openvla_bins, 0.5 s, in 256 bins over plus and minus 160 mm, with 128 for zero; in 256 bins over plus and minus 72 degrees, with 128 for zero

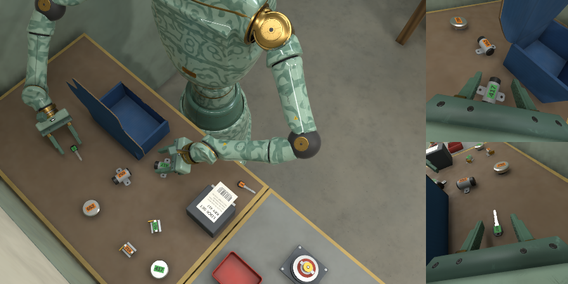R -497 13 1403, 46 84 27, -82 52 -22, 56. L -176 64 1355, -79 19 58, 7 -91 40, 63. Base. Camera 1324, 0 -41 -91

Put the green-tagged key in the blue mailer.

130 128 130 128 128 127 130 129 128 128 128 128 128 145 128 128 128
